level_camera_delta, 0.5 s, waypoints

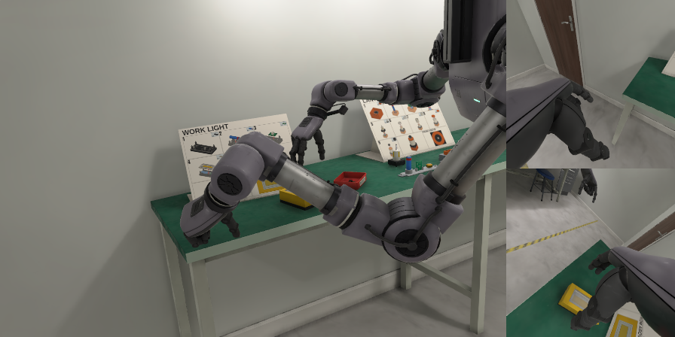R 147 338 1251, 1 100 2, -80 2 -61, 90, tips 15 -6 124, 25 99 125, 5 99 125, -11 40 66, -27 38 59. L -123 350 784, 13 86 50, 99 -5 -16, 58, tips 15 3 124, 25 -95 126, 5 -44 74, -11 -40 66, -27 -38 59. Base. Camera 493, -3 27 96, 99 10 0

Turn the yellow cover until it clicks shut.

R513490491499500500501t500500500i500500500m500501500r500500500l500500500 L499500500500500500501t500500500i500500500m500500500r500500500l500500500 B500500500
